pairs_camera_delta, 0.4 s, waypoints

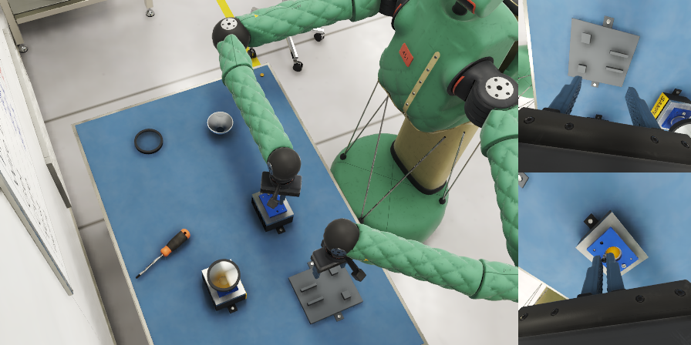R 56 80 1868, -5 50 87, -99 -11 1, 8. L 187 258 1704, -5 50 87, -91 33 -24, 67. Base. Camera 1766, 5 -50 -87

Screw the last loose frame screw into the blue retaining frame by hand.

R: position x=-1 y=+21 z=+10 rotation rx=-0.3 ry=-0.4 rz=-0.3 grip=-1 | L: position x=+0 y=-1 z=+0 rotation rx=-0.1 ry=+0.1 rz=+0.0 | base forward=+0 left=+0 turn_left=+0.0
